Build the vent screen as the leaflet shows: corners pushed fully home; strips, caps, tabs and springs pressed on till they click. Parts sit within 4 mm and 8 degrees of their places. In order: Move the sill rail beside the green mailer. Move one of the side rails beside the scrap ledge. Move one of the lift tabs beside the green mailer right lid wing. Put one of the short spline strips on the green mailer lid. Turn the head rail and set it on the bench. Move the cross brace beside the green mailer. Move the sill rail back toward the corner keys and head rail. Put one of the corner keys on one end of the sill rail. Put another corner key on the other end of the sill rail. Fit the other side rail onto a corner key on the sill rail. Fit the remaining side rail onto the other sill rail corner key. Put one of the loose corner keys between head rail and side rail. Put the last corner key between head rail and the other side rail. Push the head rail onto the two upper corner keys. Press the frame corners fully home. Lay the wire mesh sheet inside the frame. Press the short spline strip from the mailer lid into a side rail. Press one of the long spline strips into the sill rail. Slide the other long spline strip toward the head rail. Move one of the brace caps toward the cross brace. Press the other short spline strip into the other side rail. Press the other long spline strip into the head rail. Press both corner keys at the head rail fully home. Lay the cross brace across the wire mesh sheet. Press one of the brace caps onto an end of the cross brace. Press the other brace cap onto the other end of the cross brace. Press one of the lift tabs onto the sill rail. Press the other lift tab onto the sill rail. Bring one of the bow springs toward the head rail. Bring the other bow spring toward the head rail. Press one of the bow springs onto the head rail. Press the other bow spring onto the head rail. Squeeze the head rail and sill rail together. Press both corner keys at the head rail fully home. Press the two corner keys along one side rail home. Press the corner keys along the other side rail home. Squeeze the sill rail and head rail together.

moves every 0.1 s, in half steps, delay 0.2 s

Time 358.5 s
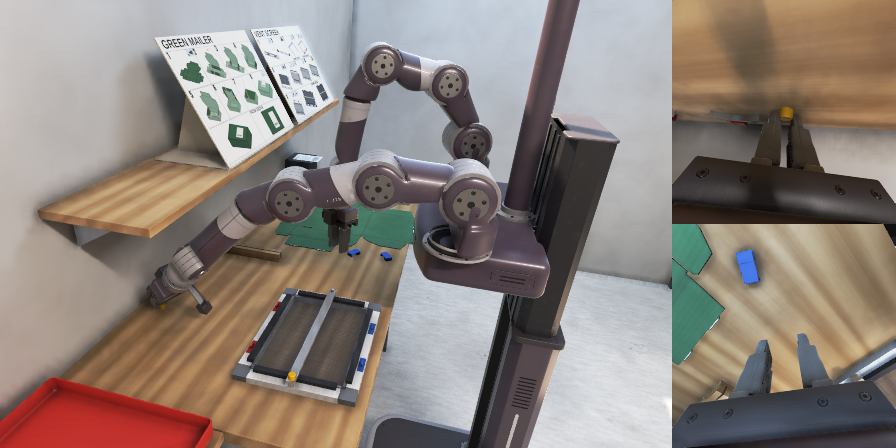C525 R510652533500600499561499420033e529527535 L398663477446574540440500420013e484579448

R513498574503522500500
R508498553503516500500
R505498531503510500500
R502498511500504500500
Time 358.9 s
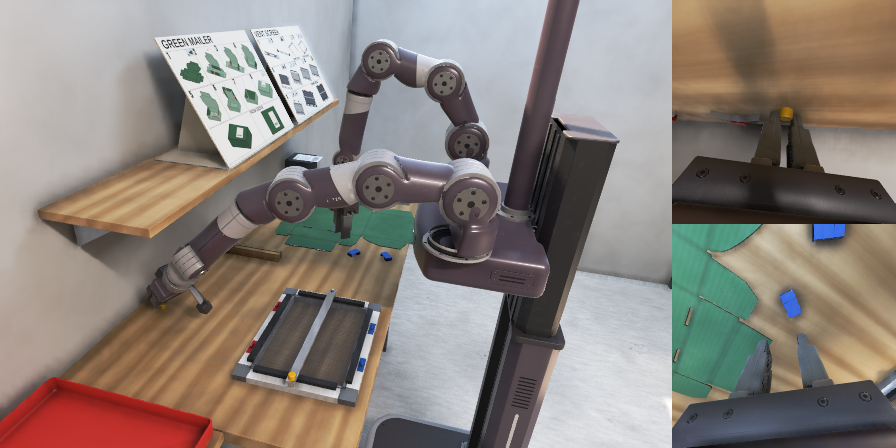C525 R512652551501600500544499410033e531527546 L398663477446574540440500420013e484578448

hold
hold
hold
L504472501
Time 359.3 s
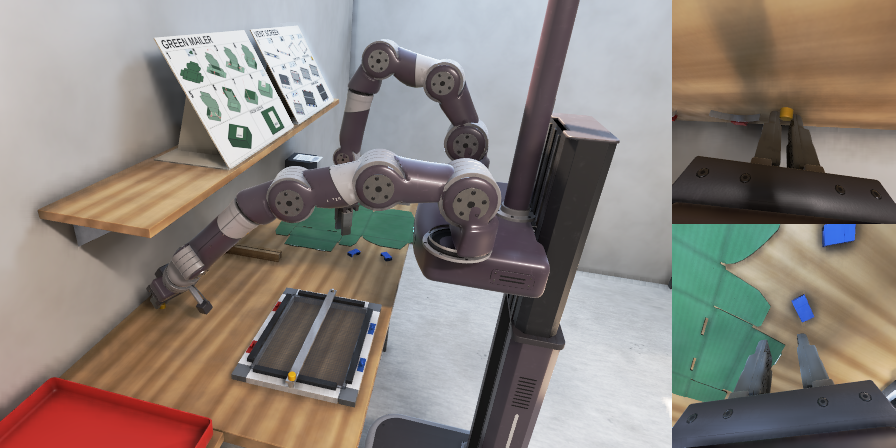C525 R512651553501600500541499409033e531527548 L398663477446574540440500420013e484578448

L511450496
L537448477
L564464458
Re499502502 L574472453e523432472
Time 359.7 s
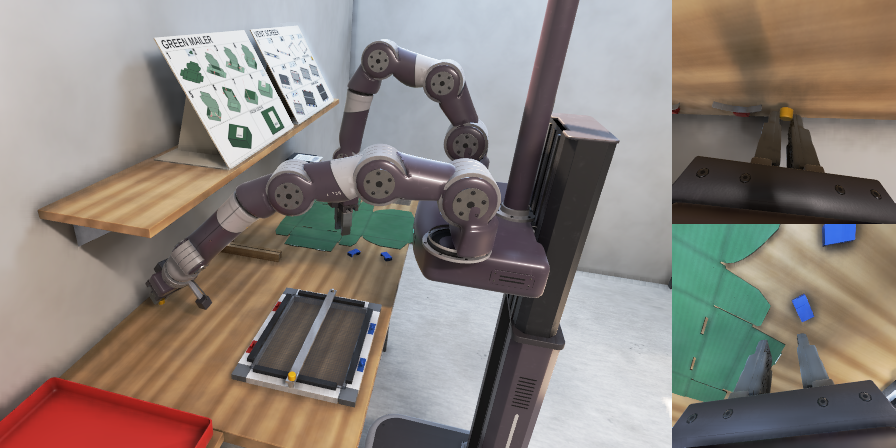C525 R512652553501600500541500409033e531527548 L399657477446574540440500420013e485569447

L569476457
L554478468
L538484476
L521490488
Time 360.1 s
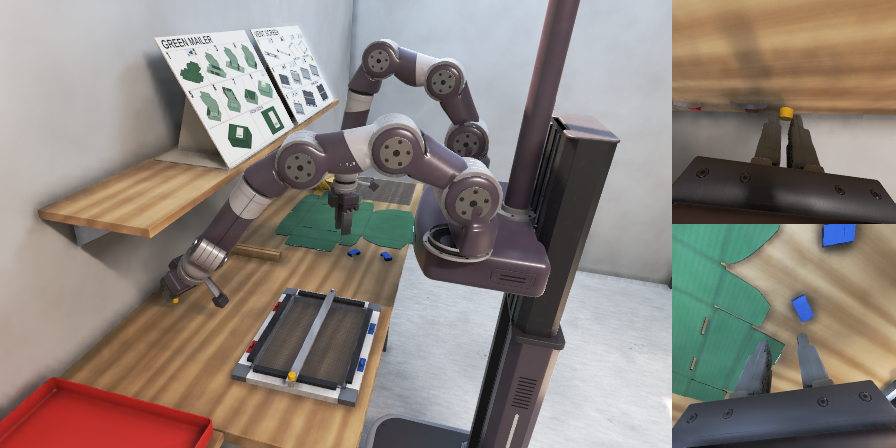C525 R513651553501600500541500409033e531527548 L412651467445573540440499420013e491557442

hold
hold
L503498500
hold
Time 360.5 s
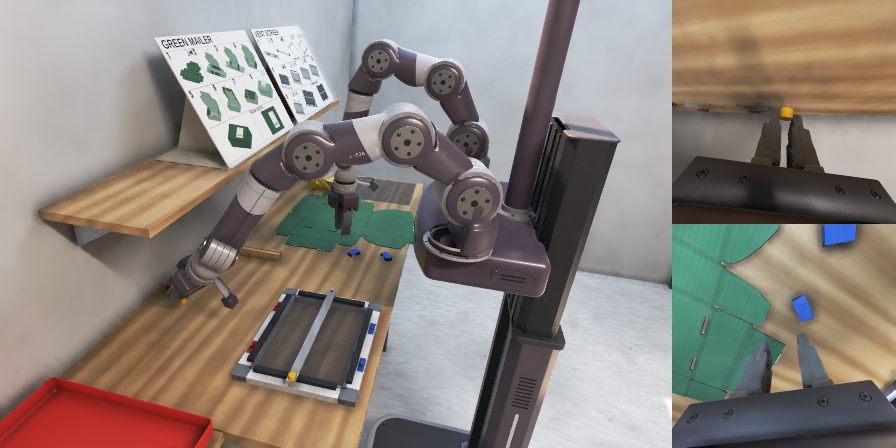C525 R512651553501600500541500409033e531527548 L416650465446574540440500420013e492555441

hold
L503498500
L501498498
hold
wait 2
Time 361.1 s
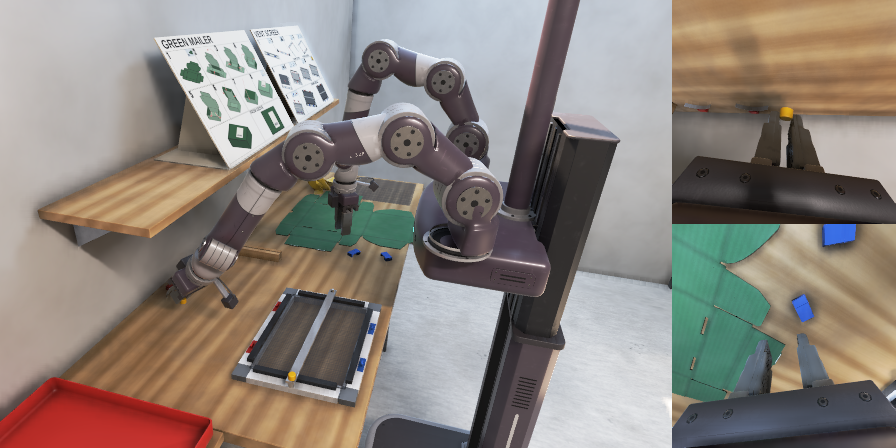C525 R512651553501600500541500409033e531527548 L416650465446574540440500420013e492555441

B500504500
B500517500
B500532501
B500543501
B500544501
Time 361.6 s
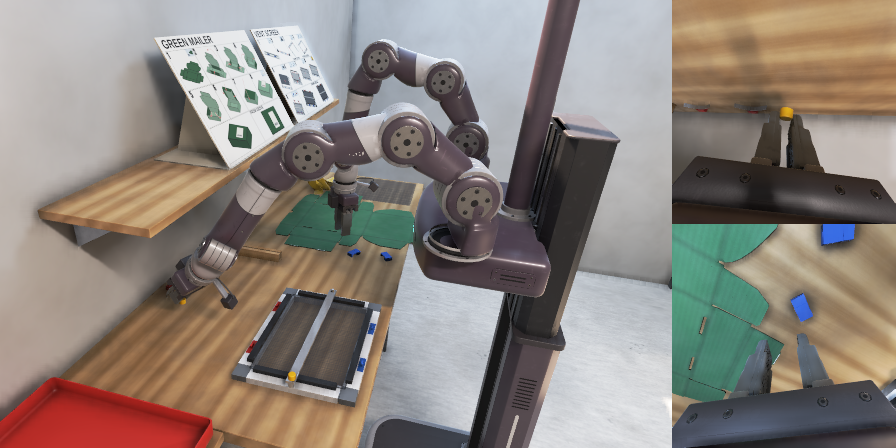C525 R512652551500600499541499409033e530527541 L415649463446574540440499420013e490555434

B500536501
B500519501
hold
hold
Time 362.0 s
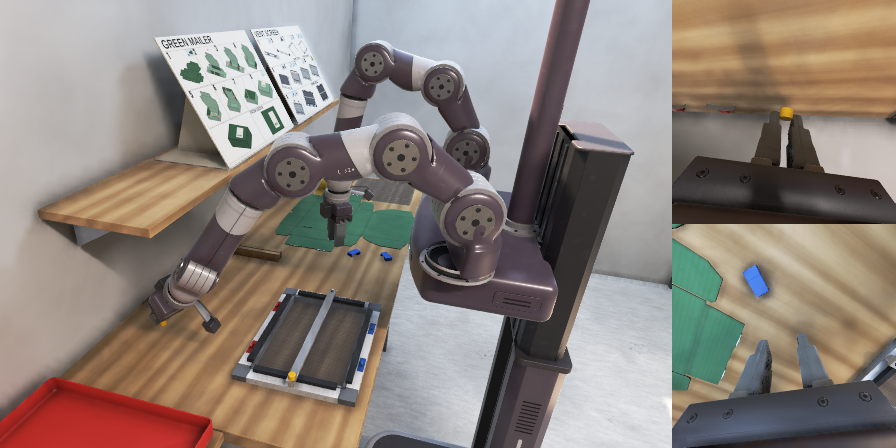C525 R506651531501600501542500409033e526527527 L410650443446574541440501420013e487555420

hold
hold
hold
hold
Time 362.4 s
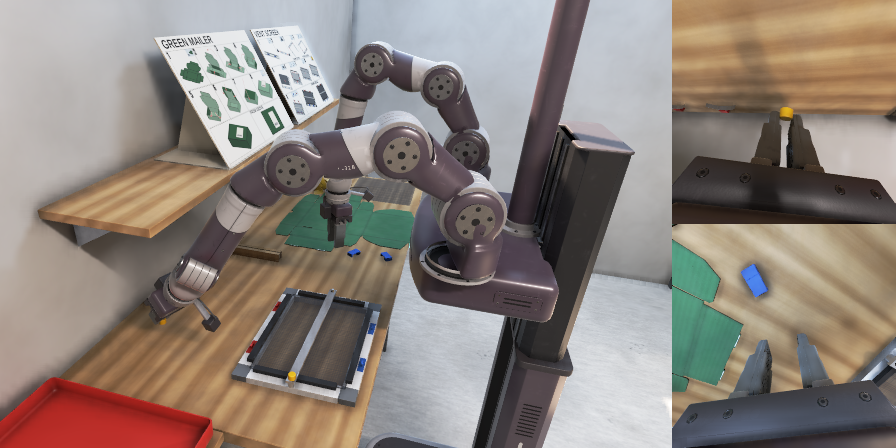C525 R507652535501600499542499409033e526527528 L411649446446574540440499420013e487555421

hold
hold
L514480508494502498500
L527468510488506493500
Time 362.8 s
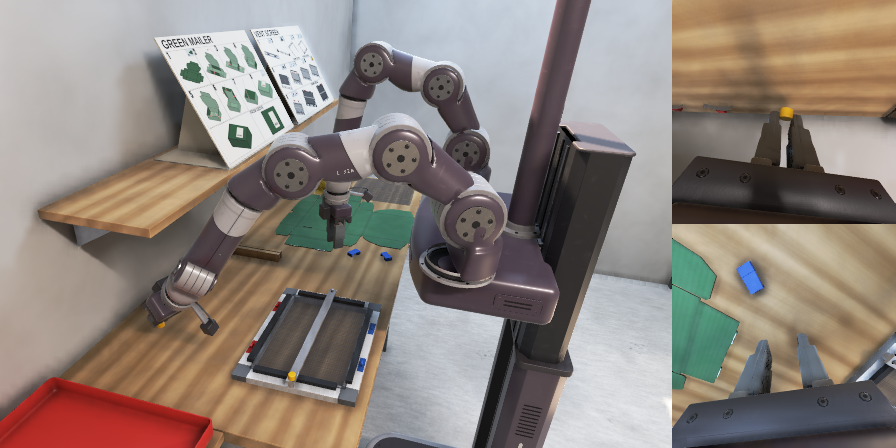C525 R507651533501600500542500409033e526527528 L410650444446574540440500420013e487555420

L549476518478510486500
L570492527471514481500
L581502532465516479500
L587504534461518481500
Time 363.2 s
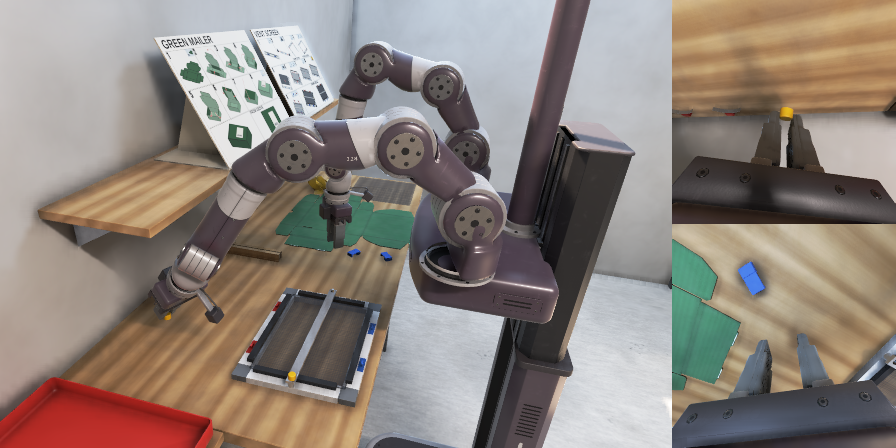C525 R507651533501600500542500409033e526527528 L417646447453581534436495423013e489544425

L597506540458522489500
L605506543460528497500
L602504543466530505500
L595504540476528509500
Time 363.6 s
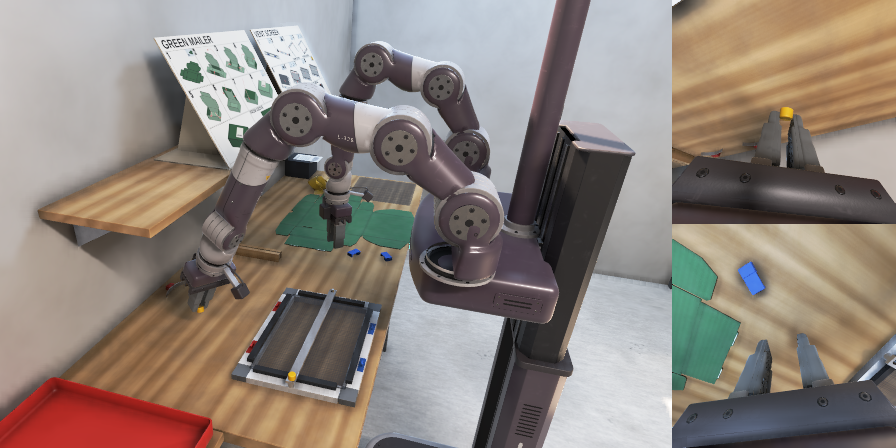C525 R507652533501600500542500409033e526527528 L435647455465592516425482436013e492535439

L589502541484530511500
L590502544493534512500
L586504546500536513500
L565504536505530506500e570516489
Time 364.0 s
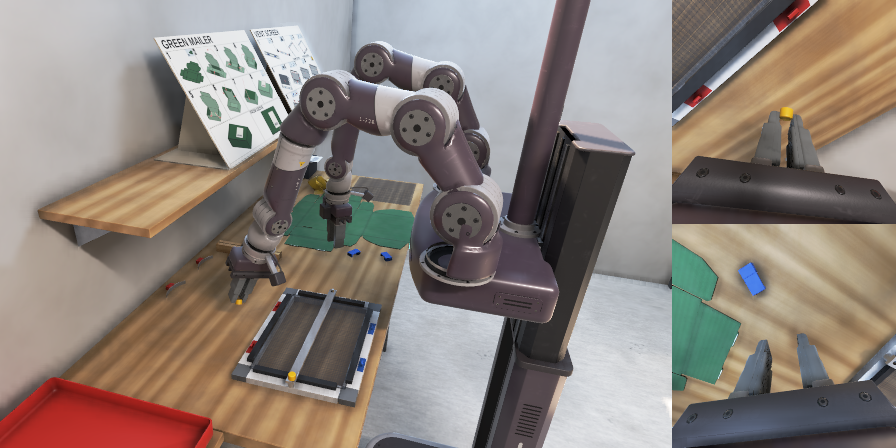C525 R507651533501600500542499409033e526527528 L454648464461591509416468457013e508534445

L545502523506520502500
L530500517506514499500
L527500517507512500500
L527500515507512500500
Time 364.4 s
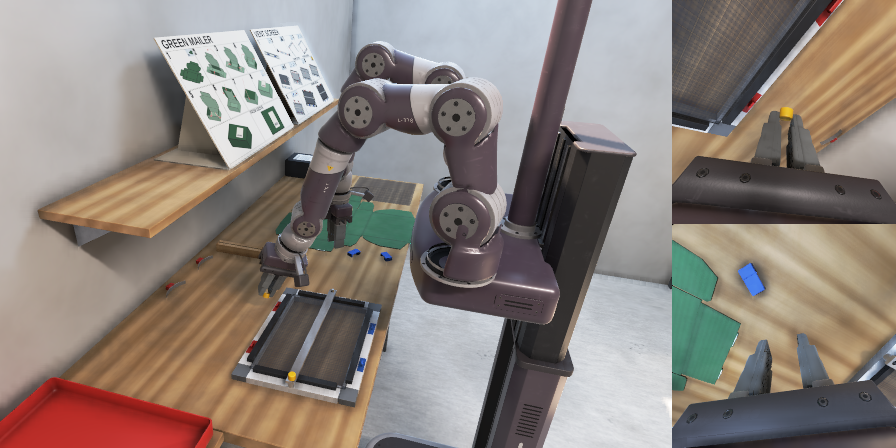C525 R507651533501600500542500409033e526527528 L466649471458589519411464472013e520538443

L529498511506512502500e534516481
L535498516507516500500
L551500532515526496500
L571504545523532489500
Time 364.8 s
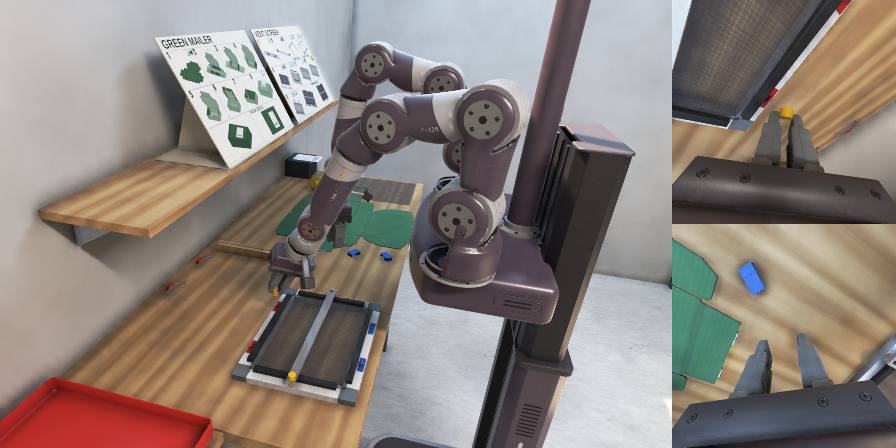C525 R507651533501600500542500409033e525527528 L471649474459588525409464478013e526539440

L578502545523534485500
L577502540523534482500
L574500535521532478500
L569500531521530475500
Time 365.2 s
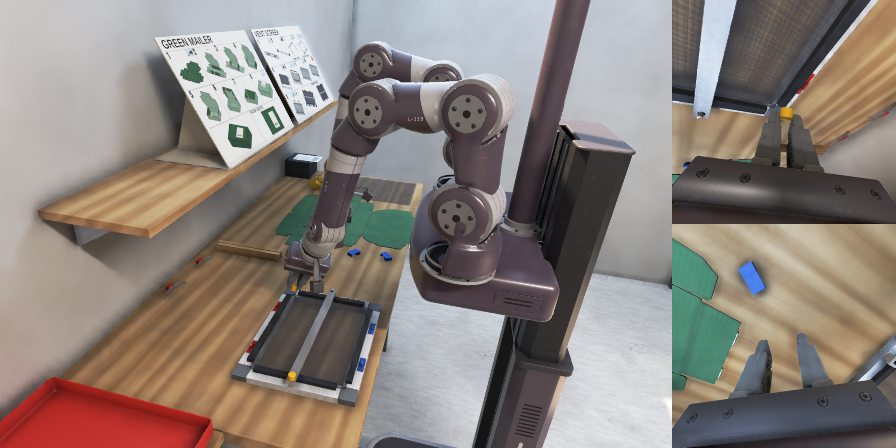C525 R507652533501600500542499409033e525527528 L484650482472585544404472494013e519535444

L565500530519530474500
L560500527517528473500
L555498523515524476500
L546500519513520480500
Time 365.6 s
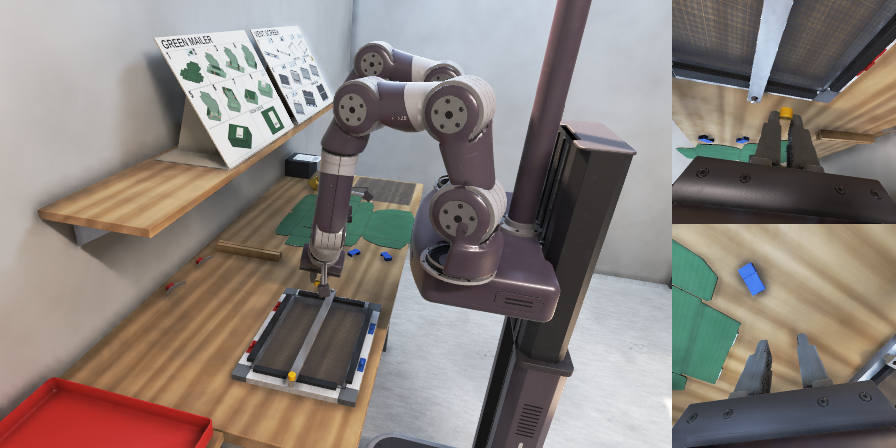C525 R507652533501600500542500409033e525527528 L499650489500580560402490514013e512537447

L535506513511516486500
L524508508507510490500
L512506504504504495500
hold
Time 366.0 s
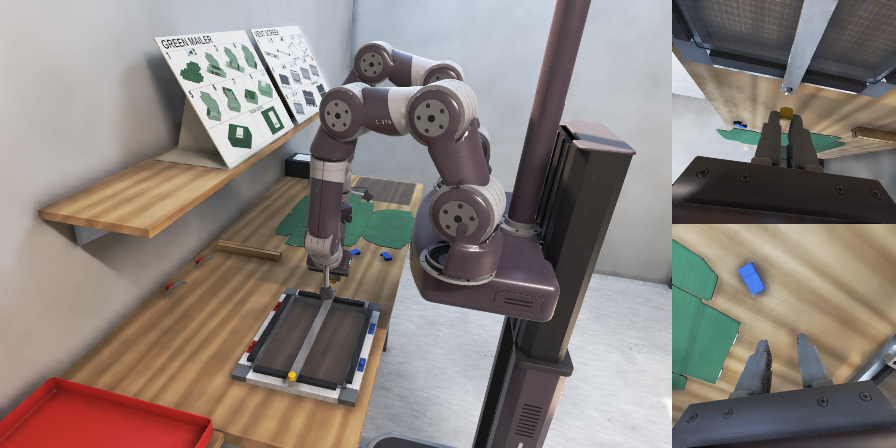C525 R507651533501600500542500409033e525527528 L506651492516575564403499525013e508541448

hold
hold
hold
L501498498
L500498497
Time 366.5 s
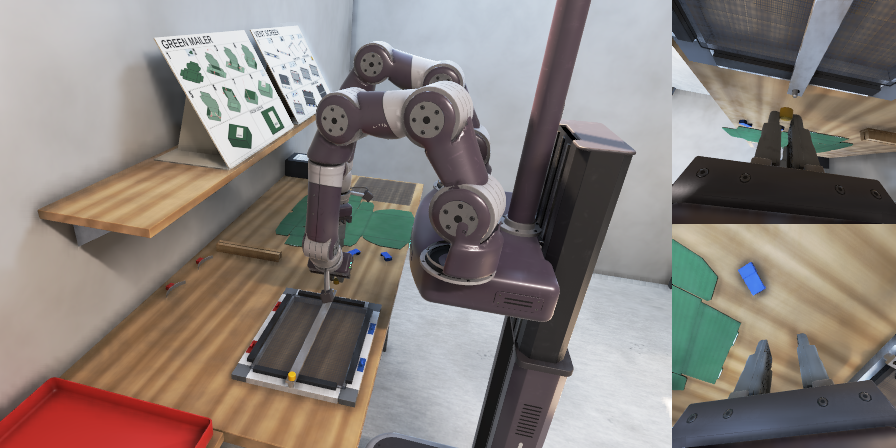C525 R507651533501600500542500409033e525527528 L507652493517575564403500526013e507541449

L498500499
hold
hold
L498500493
L494502488
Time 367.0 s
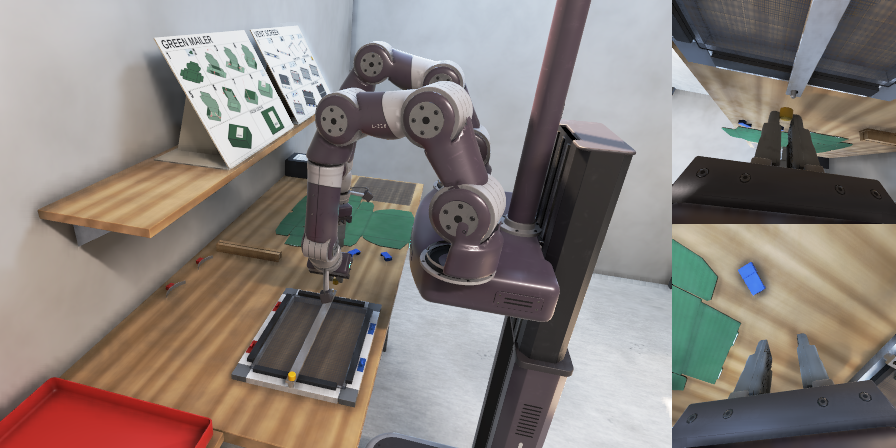C525 R507652533501600500542500409033e525527528 L506652493517575564403500526013e507541449

L492502484502500501500
L492502484
L494504491
L498506496
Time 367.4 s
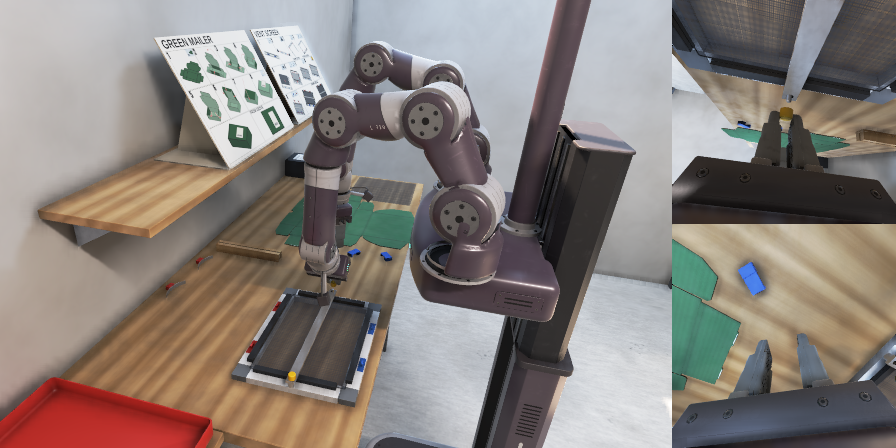C525 R507651533501600500542500409033e525527528 L504653490517574565403500526013e505542446

L501504498500500500500
L503502500
L502504501
L503504500
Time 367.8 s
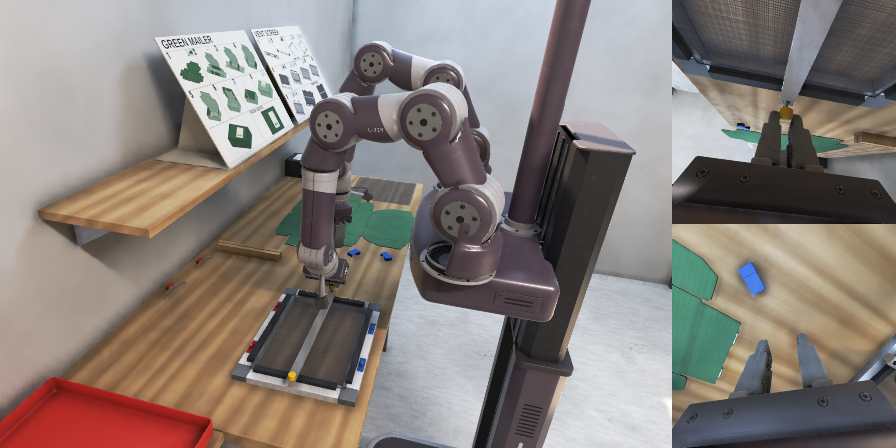C525 R507651533501600500542500409033e525527528 L504654490517574565403500526013e505543446

L501506498
L501506498
hold
hold
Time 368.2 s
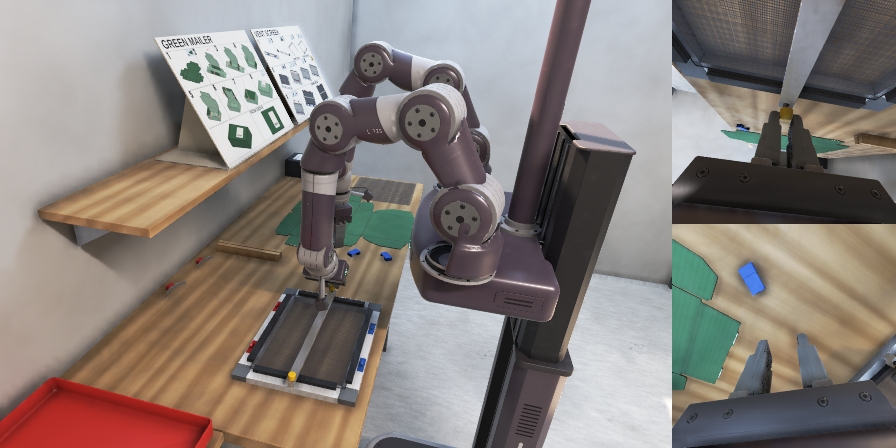C525 R507651533501600500542500409033e525527528 L504655490517574565403500526013e504544446

hold
L503506500
L503506502
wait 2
L502506501
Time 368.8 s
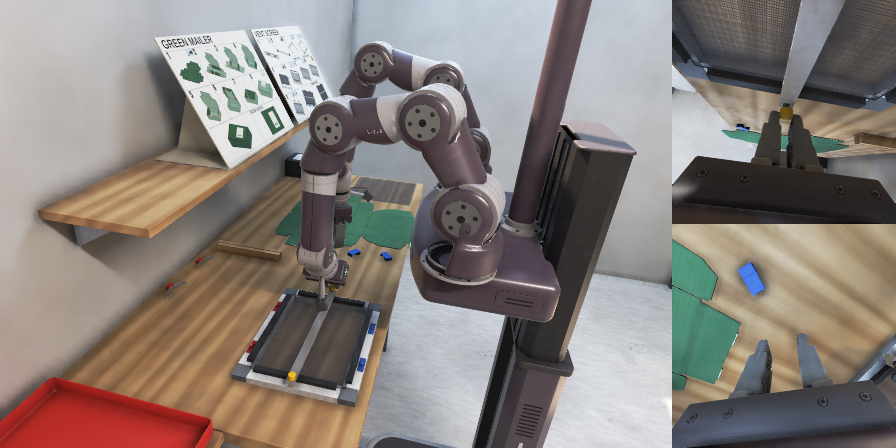C525 R507651533501600500542500409033e525527528 L504655490517574565403500526013e504544447

L500506500
L500506497
L501506496
L504506498
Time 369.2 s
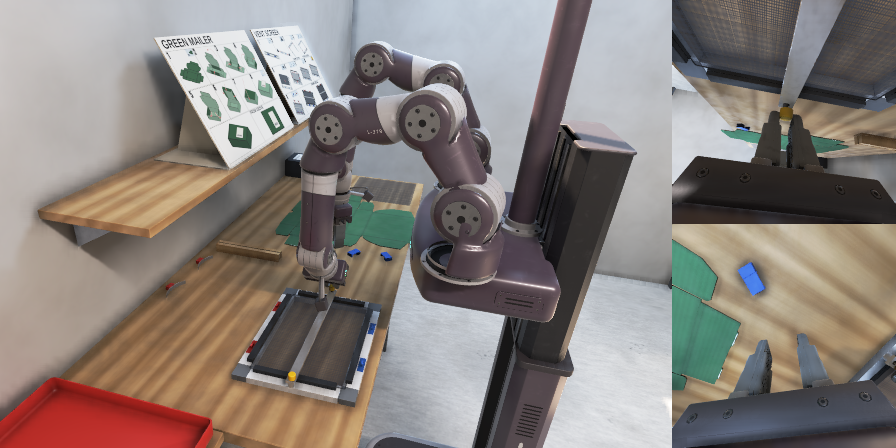C525 R507651533501600500542500409033e525527528 L504655490517574565403500526013e504545446

L506506499
L504506498
L503506500
hold
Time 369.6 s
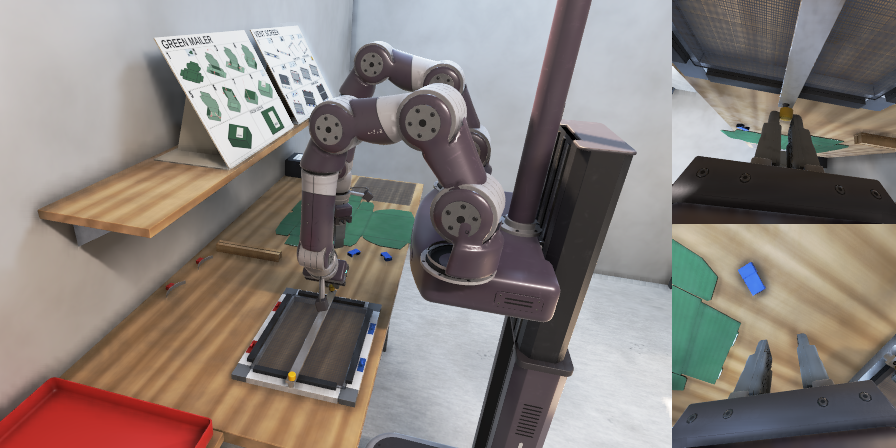C525 R507652533501600500542500409033e525527528 L504655490517574565403499526013e504544446

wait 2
L501504498
L501502498500500500500
L501500498
L501498498
L503494500
L503490500
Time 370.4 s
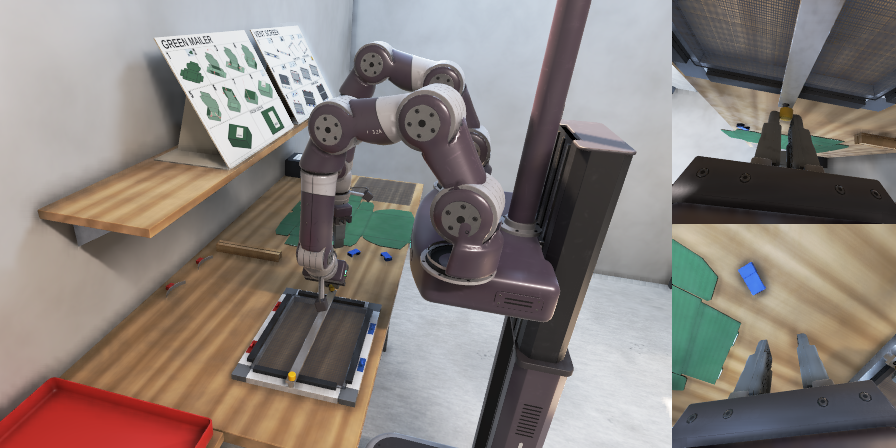C525 R507652533501600500542500409033e525527528 L504655490517574565403500526013e504544446

L503486500
L501484498
L501488498
hold
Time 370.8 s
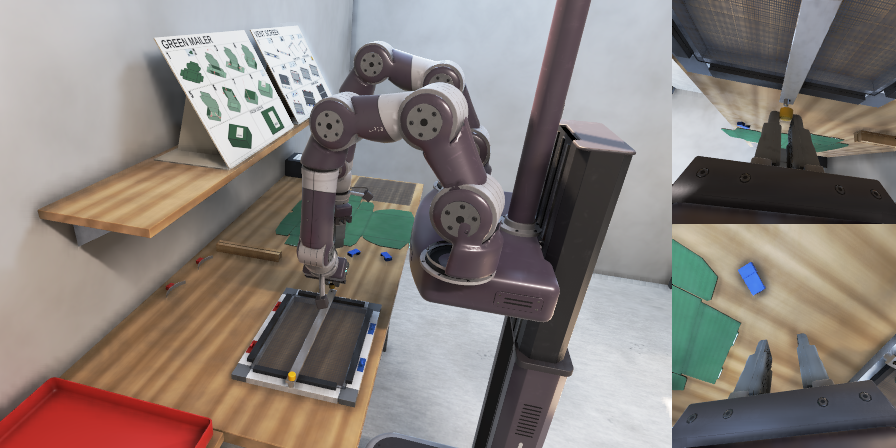C525 R507651533501600500542500409033e525527528 L504652490517574565403500526013e505542446

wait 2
L499504502
L496508505
L496510505
L499506502
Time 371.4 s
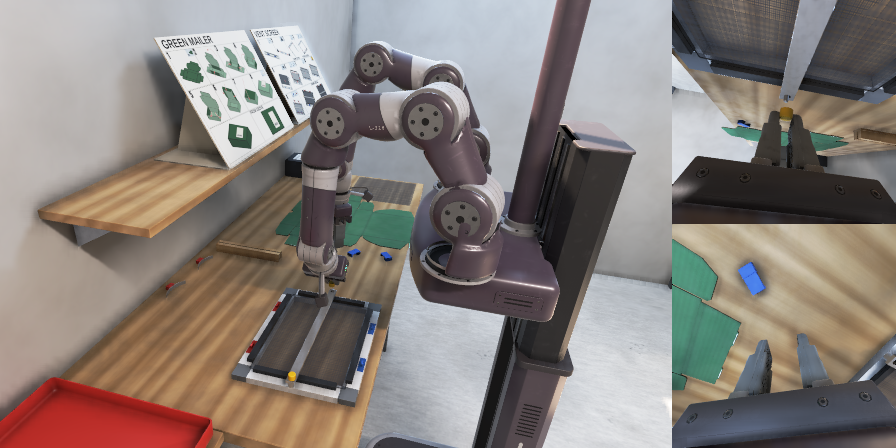C525 R507651533501600500542500409033e525527528 L504653490517574565403500526013e505543446

L501504498
L503504500
L503504500
L501504498
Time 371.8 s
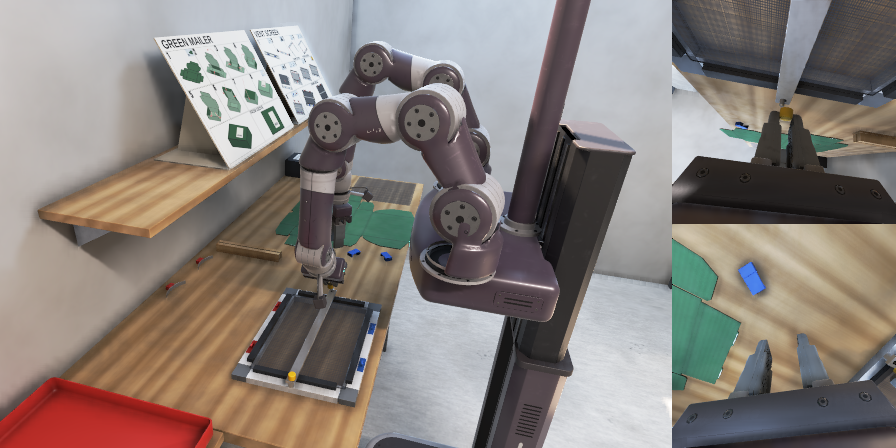C525 R507651533501600500542500409033e525527528 L503654491517574565403500526013e504544447

L501504498
L501506498
L501508498497500500500
hold
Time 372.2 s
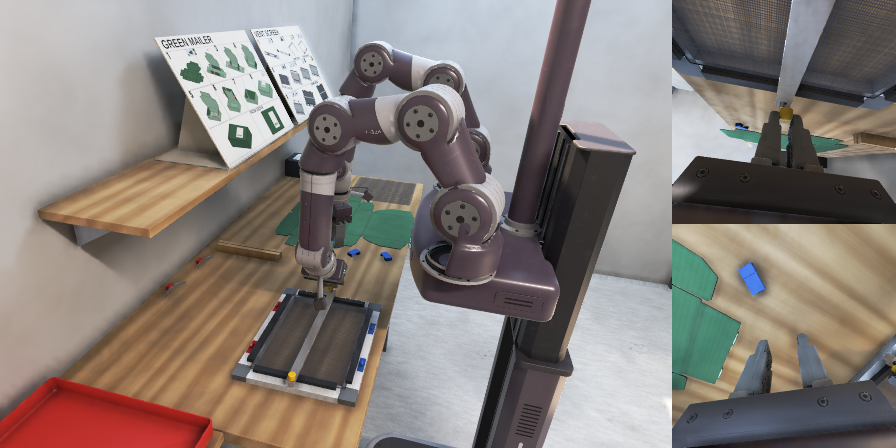C525 R507651533501600500542500409033e525527528 L503655491517574565403500526013e504545447

hold
L502508501
hold
L503508502
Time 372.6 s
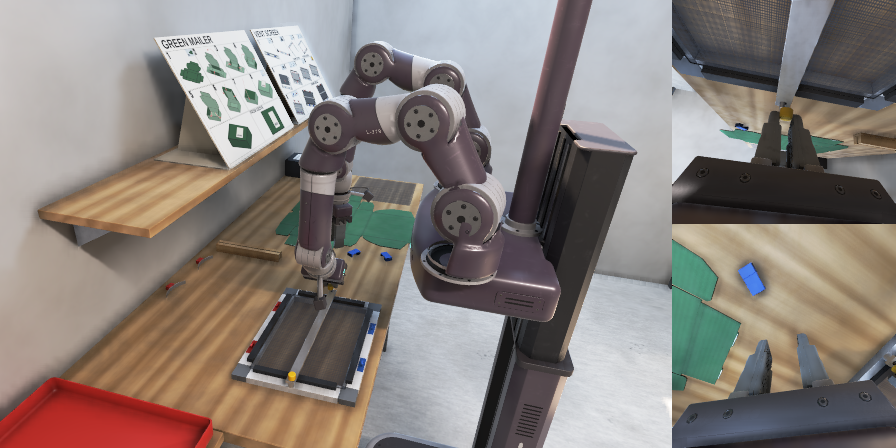C525 R507651533501600500542500409033e525527528 L503655491518574565403500526013e504545447

hold
L502508501
L500508500
L500508497
L501508496
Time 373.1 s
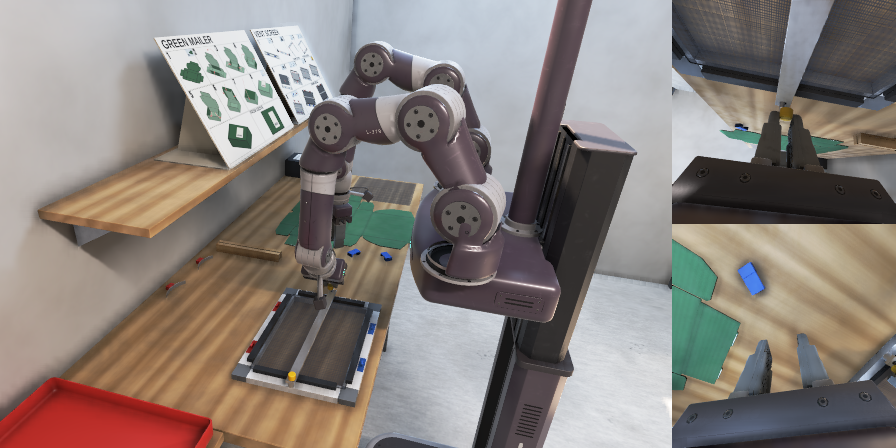C525 R507651533501600500542500409033e525527528 L503655491518574565403500526013e504545447

L504508498
hold
hold
L503508500
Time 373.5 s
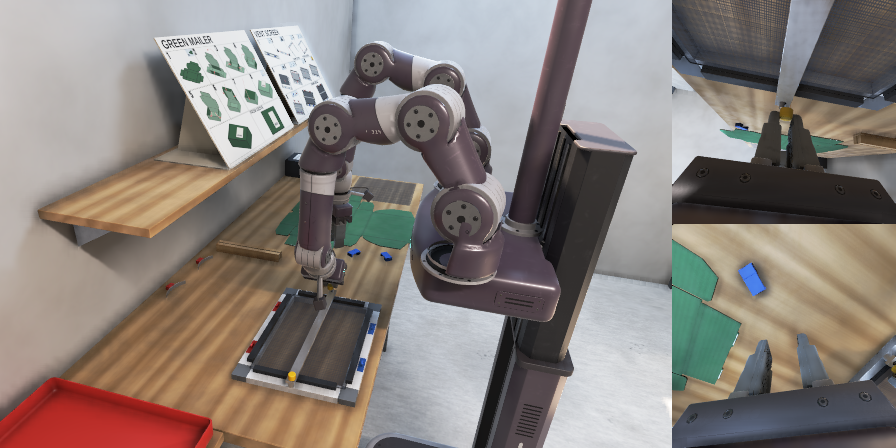C525 R507651533501600500542500409033e525527528 L503655491517574565403500526013e504545447

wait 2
L501506498
L501502498500500500500
L503500500
L503498500
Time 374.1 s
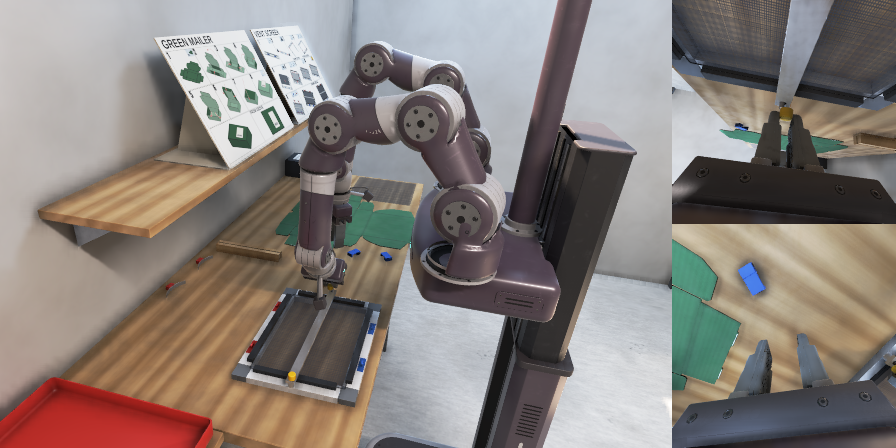C525 R507652533501600500542500409033e525527528 L503655491518574565403500526013e504545447

L503496500
L501492498
L501488498
L501484498
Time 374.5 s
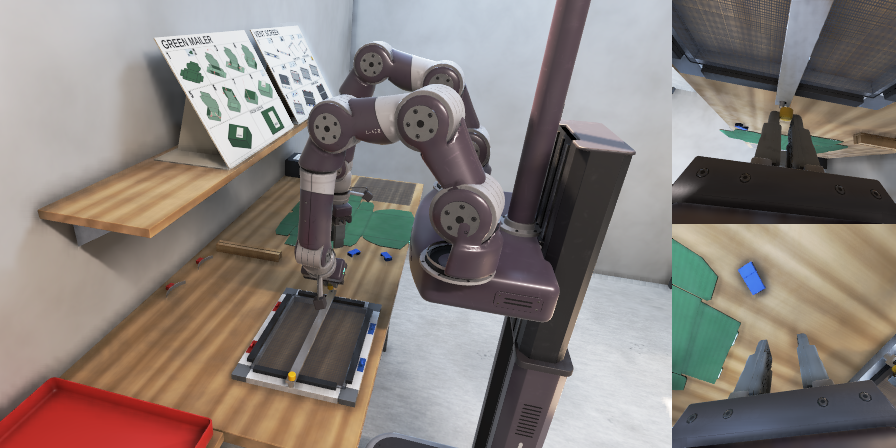C525 R507651533501600500542500409033e525527528 L503654491517574565403500526013e504544447

hold
hold
hold
L507504498
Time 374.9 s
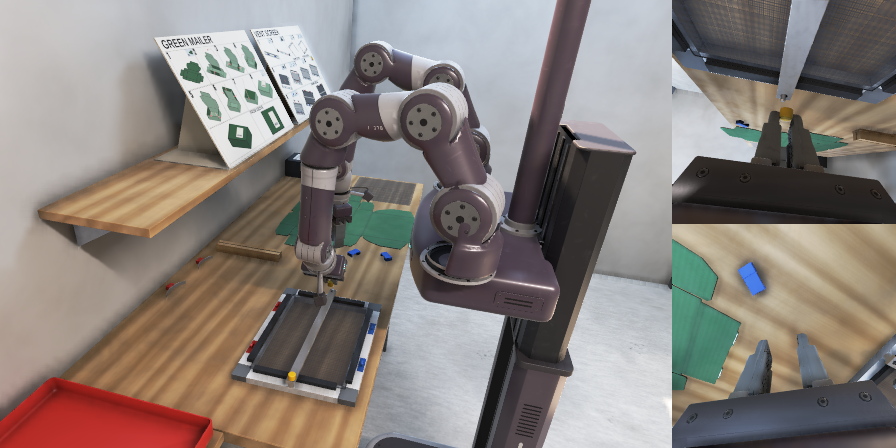C525 R507651533501600500542500409033e525527528 L503652491518574565403500526013e505542447

L512508497
L512508497
L507506498
L501504498
L501504498
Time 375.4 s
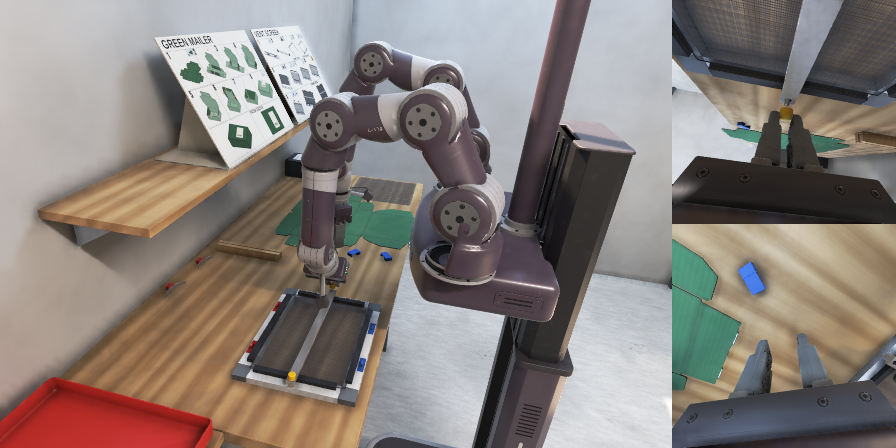C525 R507651533501600500542500409033e525527528 L505654490517574565403500526013e505544447

L501504498
L503504500
L501506498
L501506498
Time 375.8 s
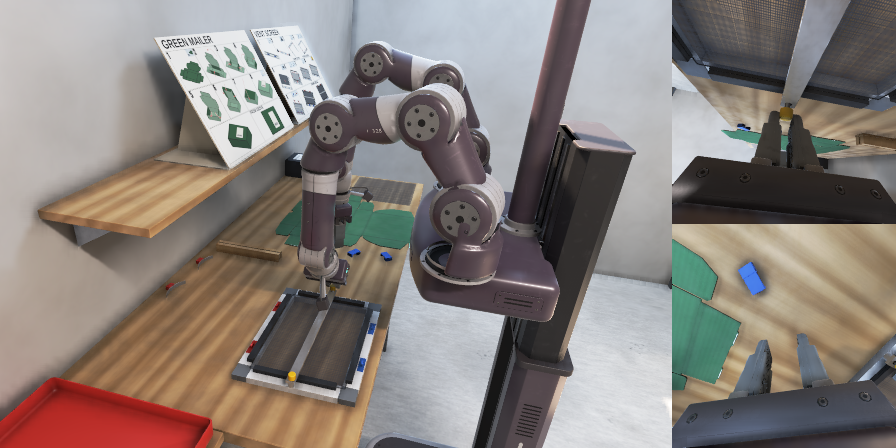C525 R507651533501600500542500409033e525527528 L505655490518574565403500526013e504545447

hold
hold
hold
L503504500
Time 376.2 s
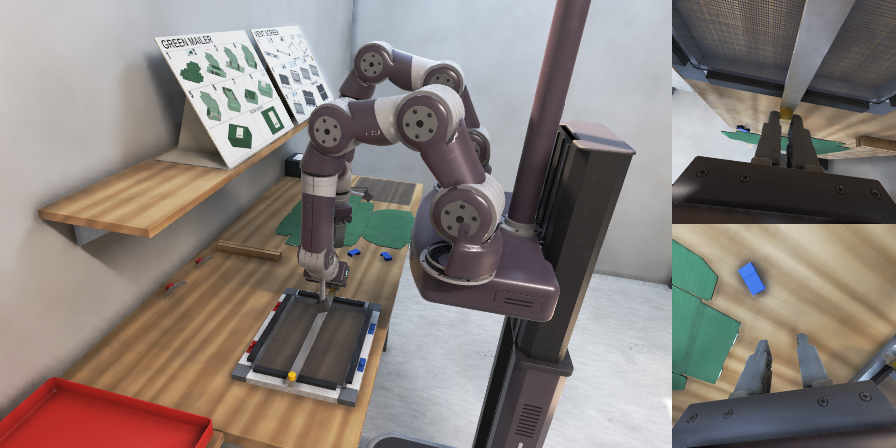C525 R507651533501600500542500409033e525527528 L504656490517574565403500526013e504545447

L503508500499500502500
L501510498
L501514498
L501518498
L501522498497498500500
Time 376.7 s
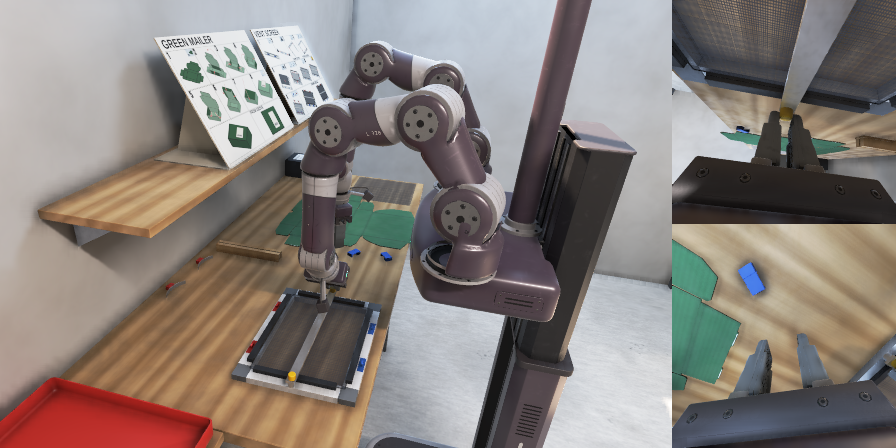C525 R507651533501600500542500409033e525527528 L505656490517574565403499526013e504546447

hold
hold
L501516498496500499500
hold
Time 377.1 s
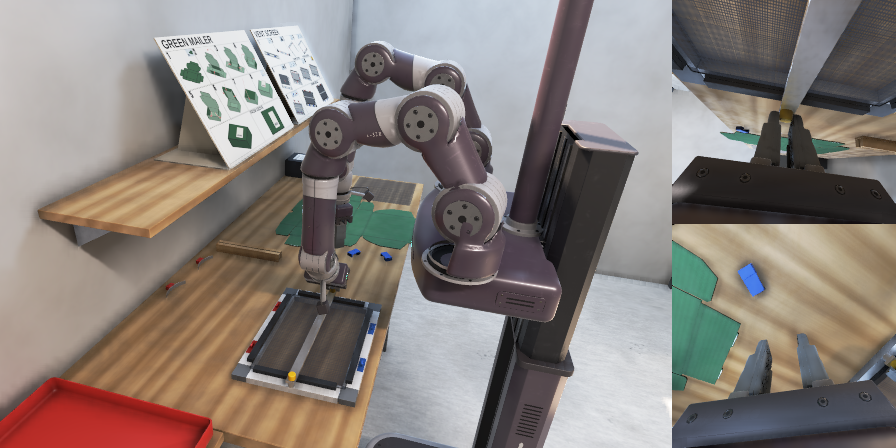C525 R507651533501600500542500409033e525527528 L505657490517574565403499526014e504547447

hold
L503512500497500500500
L503506500
L503502500500500500500
